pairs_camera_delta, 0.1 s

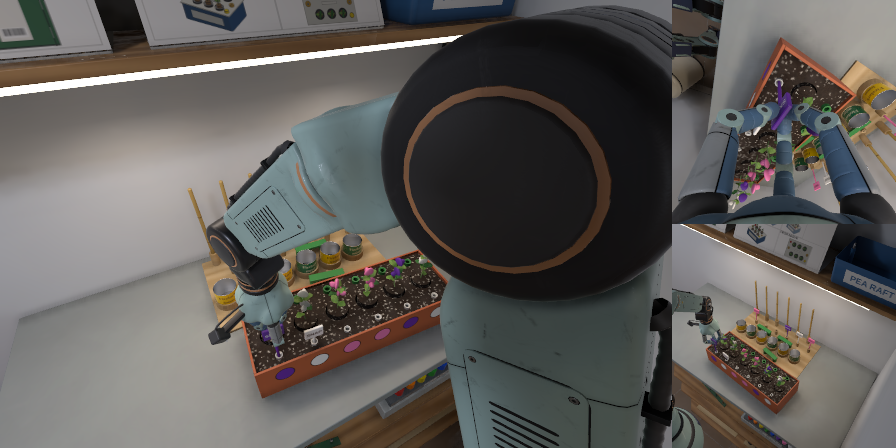R -117 192 597, 0 71 70, -42 -64 65, 3, tips 0 -14 146, 6 4 146, -5 3 146. Base. Camera 1574, 0 -77 -63

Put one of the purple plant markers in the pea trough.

position x=+0 y=+21 z=+17 grip=-3 thumb thumb_x=+0 thumb_y=+8 thumb_z=-4 index index_x=-10 index_y=-5 index_z=-6 middle middle_x=+10 middle_y=-6 middle_z=-6 | base forward=+0 left=+0 turn_left=+0.0
